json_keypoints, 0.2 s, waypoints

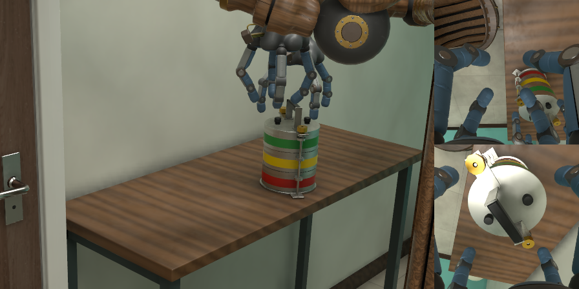R 478 -219 228, 0 0 -100, 90 -44 0, 169, tips 0 -95 179, 95 0 179, 0 94 179, -94 0 179. L 379 19 310, 0 0 -100, 75 66 0, 69, tips 0 45 179, 45 0 179, 0 -44 178, -44 0 179. Camera -506 1327 711, 59 -74 -32, -77 -63 4
{"right": {"points": [478.3, -219.1, 347.9, 393.4, -177.5, 228.0, 563.3, -260.0, 227.8], "thumb": [0.0, -94.5, 179.1], "index": [94.8, 0.1, 179.3], "middle": [-0.4, 94.0, 179.3], "ring": [-94.1, 0.0, 179.4]}, "left": {"points": [378.9, 18.8, 429.7, 412.3, 48.6, 309.7, 345.0, -10.4, 309.7], "thumb": [0.0, 44.8, 178.8], "index": [44.9, 0.0, 178.8], "middle": [0.0, -44.3, 178.5], "ring": [-44.2, 0.0, 178.5]}}

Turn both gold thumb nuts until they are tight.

{"right": {"points": [478.8, -219.8, 347.1, 385.3, -202.1, 227.4, 571.7, -236.3, 226.9], "thumb": [0.0, -95.1, 179.2], "index": [95.2, 0.1, 179.2], "middle": [-0.3, 93.6, 178.9], "ring": [-93.5, -0.2, 179.0]}, "left": {"points": [379.0, 18.9, 429.6, 412.3, 48.6, 309.6, 345.2, -10.3, 309.6], "thumb": [0.0, 44.9, 178.8], "index": [45.2, 0.0, 178.8], "middle": [0.0, -43.8, 178.5], "ring": [-43.7, 0.0, 178.5]}}
